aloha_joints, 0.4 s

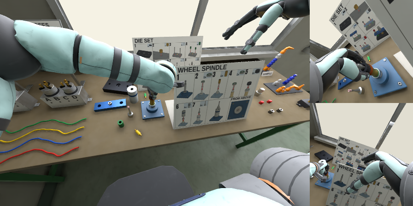R joints 126 119 -76 125 -95 88 -142, 378 -315 385, 12 46 -88, 97 -26 0, 81, tips 13 -10 103, 18 89 104, 3 90 105. L joints 123 16 -98 91 102 -88 138, 470 -116 129, 0 -1 -100, -99 -13 0, 28, tips 11 -19 104, 21 -58 105, 5 -60 105. Torso joints 226. Base. Head -15 44. Camera 146 -26 492, 59 -19 -79, -26 -96 4
[2.144, 0.285, -1.718, 1.592, 1.781, -1.540, 2.414, 0.34, 0.011, -0.019, 0.104, 0.021, -0.058, 0.105, 0.005, -0.060, 0.105, 2.204, 2.072, -1.335, 2.184, -1.665, 1.540, -2.482, 1.00, 0.013, -0.010, 0.103, 0.018, 0.089, 0.104, 0.003, 0.090, 0.105, 0.226, 0.000, 0.000, 0.000, -0.268, 0.764]

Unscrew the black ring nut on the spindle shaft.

[1.937, 0.498, -1.562, 1.732, 1.475, -1.155, 1.557, 0.44, 0.011, -0.015, 0.104, 0.021, -0.063, 0.105, 0.005, -0.064, 0.106, 2.205, 2.073, -1.333, 2.182, -1.663, 1.542, -2.485, 1.00, 0.013, -0.010, 0.103, 0.018, 0.089, 0.104, 0.003, 0.090, 0.105, 0.225, 0.000, 0.000, 0.000, -0.267, 0.763]
